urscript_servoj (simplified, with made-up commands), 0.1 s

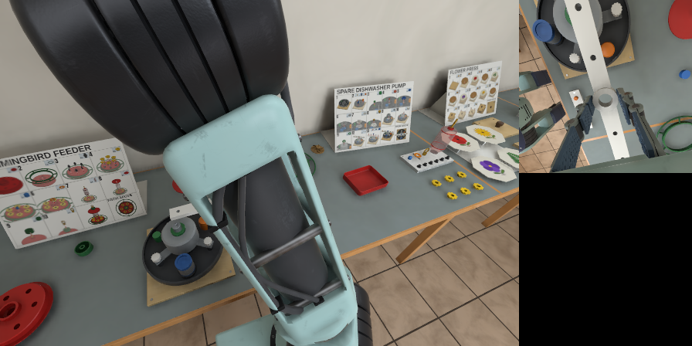R joints -58 21 -55 119 22 51 78, 421 68 217, -1 -1 -100, 100 3 -1, 45. Torso joints 439. Base. Camera -3 110 727, 67 -22 -71, -31 -95 0
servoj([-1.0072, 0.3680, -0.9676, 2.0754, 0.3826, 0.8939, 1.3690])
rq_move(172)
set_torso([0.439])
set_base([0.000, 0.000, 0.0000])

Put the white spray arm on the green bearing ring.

servoj([-1.0293, 0.3480, -0.9826, 2.0670, 0.3592, 0.9134, 1.3936])
rq_move(190)
